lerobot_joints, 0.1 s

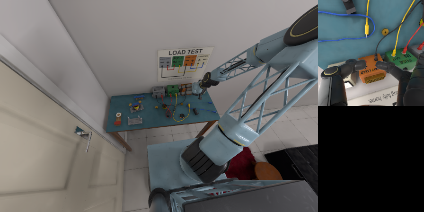R joints 59 38 37 126 -19 9 -90, 609 -191 903, 35 16 -92, 18 96 24, 23, tips 0 -24 158, 30 125 157, 0 22 160, -30 123 158. Torso joints 520. Camera 12 194 1664, 55 -8 -83, -15 -99 0
{"j1.pos": 59.2, "j2.pos": 37.5, "j3.pos": 37.3, "j4.pos": 126.4, "j5.pos": -18.8, "j6.pos": 9.4, "j7.pos": -89.7, "grip.pos": 15, "thumb_x.pos": 0.0, "thumb_y.pos": -24.2, "thumb_z.pos": 157.7, "index_x.pos": 30.3, "index_y.pos": 124.8, "index_z.pos": 156.9, "middle_x.pos": 0.0, "middle_y.pos": 22.2, "middle_z.pos": 160.0, "ring_x.pos": -30.3, "ring_y.pos": 123.2, "ring_z.pos": 158.4, "t1.pos": 520.0}

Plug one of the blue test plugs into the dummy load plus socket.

{"j1.pos": 51.4, "j2.pos": 33.4, "j3.pos": 28.9, "j4.pos": 129.8, "j5.pos": -18.7, "j6.pos": 1.9, "j7.pos": -85.9, "grip.pos": 15, "thumb_x.pos": 0.0, "thumb_y.pos": -24.1, "thumb_z.pos": 157.8, "index_x.pos": 30.3, "index_y.pos": 125.3, "index_z.pos": 156.4, "middle_x.pos": 0.0, "middle_y.pos": 22.6, "middle_z.pos": 159.9, "ring_x.pos": -30.3, "ring_y.pos": 126.5, "ring_z.pos": 155.0, "t1.pos": 520.0}
